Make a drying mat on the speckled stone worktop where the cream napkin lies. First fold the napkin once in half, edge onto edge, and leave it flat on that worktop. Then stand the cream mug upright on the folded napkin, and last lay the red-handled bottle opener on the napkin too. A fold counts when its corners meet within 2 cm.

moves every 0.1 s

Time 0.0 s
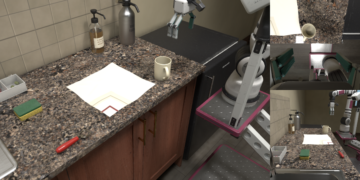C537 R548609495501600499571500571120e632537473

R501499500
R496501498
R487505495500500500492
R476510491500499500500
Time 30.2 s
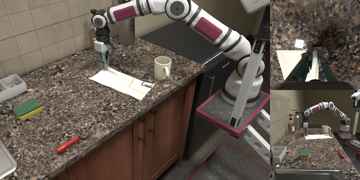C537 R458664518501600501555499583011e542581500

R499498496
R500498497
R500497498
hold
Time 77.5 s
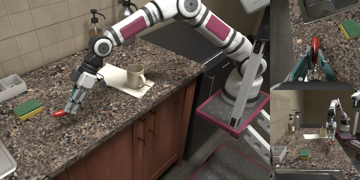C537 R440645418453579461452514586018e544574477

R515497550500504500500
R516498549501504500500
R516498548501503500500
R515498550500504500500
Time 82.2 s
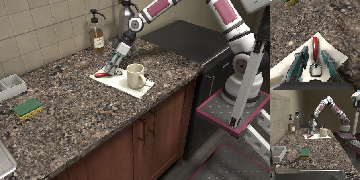C537 R466658504446580473473514595042e573565528

R519466508
R518458505
R514454501500499500505
R511452499
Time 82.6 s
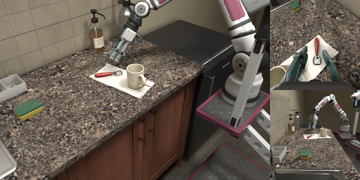C537 R472640506446580472472514595047e585557526

R511451498500500500530
R511454497
R510460497499500500533
R508468498
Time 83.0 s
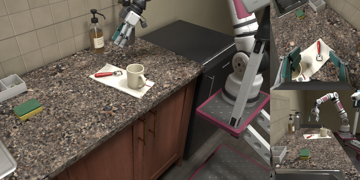C537 R477621505446579472473515595091e594550519

R506479498
R503488499
hold
hold
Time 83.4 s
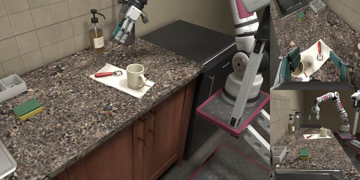C537 R477618505446579472473515595090e596548518

hold
hold
hold
hold
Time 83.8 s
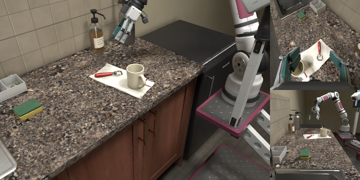C537 R477618505446579472473515595090e596548518

hold
hold
hold
hold
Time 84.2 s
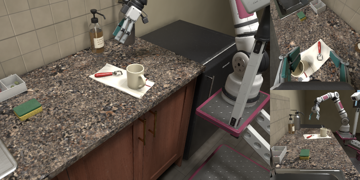C537 R477618505446579472473515595091e596548518

done
